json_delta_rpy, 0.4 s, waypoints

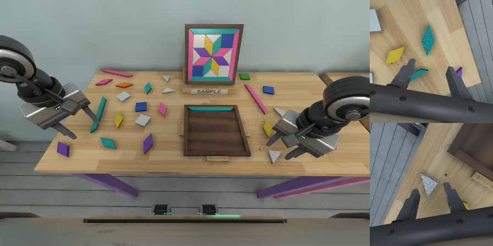R 280 -286 909, 0 0 -100, 74 68 0, 47. L 330 300 952, 0 0 -100, -75 66 0, 60. Base. Head 0 55. Camera 112 0 1284, 57 0 -82, 0 -100 0

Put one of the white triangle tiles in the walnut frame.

{"right": {"position": {"x": 0.6, "y": -1.2, "z": -30.2}}, "left": {"position": {"x": 0.1, "y": 0.0, "z": -0.1}}, "base": {"forward": -0.3, "left": 0.0, "turn_left": 0.0}}
